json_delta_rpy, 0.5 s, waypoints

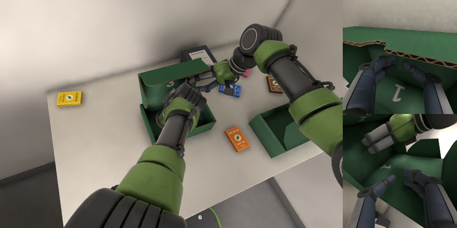R 571 -111 148, 18 81 -56, 12 54 83, 15, tips 0 -17 145, 12 16 147, -12 15 146. L 510 -58 22, 23 -36 -90, 0 93 -37, 10, tips 0 12 144, 12 -15 147, -12 -15 146. Base. Camera 245 84 636, 44 -19 -88, -28 -96 6

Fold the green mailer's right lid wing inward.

{"right": {"position": {"x": -13.6, "y": -15.9, "z": -1.4}, "rotation": {"roll": 0.1, "pitch": 0.0, "yaw": 2.3}, "grip": 0.13, "thumb": {"thumb_x": 0.0, "thumb_y": -0.1, "thumb_z": 0.0}, "index": {"index_x": 0.0, "index_y": -0.4, "index_z": 0.1}, "middle": {"middle_x": 0.0, "middle_y": 3.7, "middle_z": 1.1}}, "left": {"position": {"x": -3.6, "y": 4.6, "z": -14.4}, "rotation": {"roll": 0.2, "pitch": 0.5, "yaw": 0.0}, "grip": 0.37, "thumb": {"thumb_x": 0.0, "thumb_y": 35.5, "thumb_z": 6.0}, "index": {"index_x": 0.0, "index_y": -0.7, "index_z": 0.1}, "middle": {"middle_x": 0.0, "middle_y": -0.1, "middle_z": 0.1}}, "base": {"forward": 0.0, "left": 0.1, "turn_left": 0.0}}
